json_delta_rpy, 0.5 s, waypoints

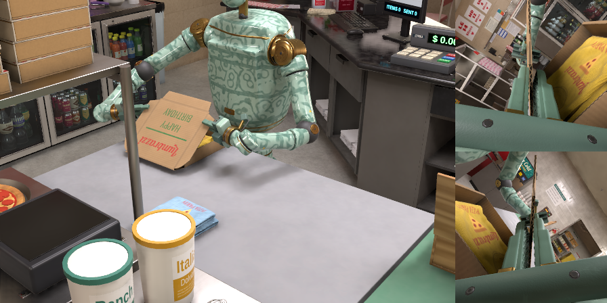R 454 -169 993, -45 87 20, 37 -2 93, 8. L 410 134 1000, -3 -100 5, -39 -3 -92, 7. Base. Camera 1730 1556 1810, -64 -64 -43, -70 71 -1

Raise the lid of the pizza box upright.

{"right": {"position": {"x": -2.6, "y": -0.8, "z": -0.3}, "rotation": {"roll": 0.0, "pitch": -0.7, "yaw": 0.3}, "grip": 0.07}, "left": {"position": {"x": -2.9, "y": -0.6, "z": -0.3}, "rotation": {"roll": 0.0, "pitch": -0.7, "yaw": -0.5}, "grip": 0.06}}
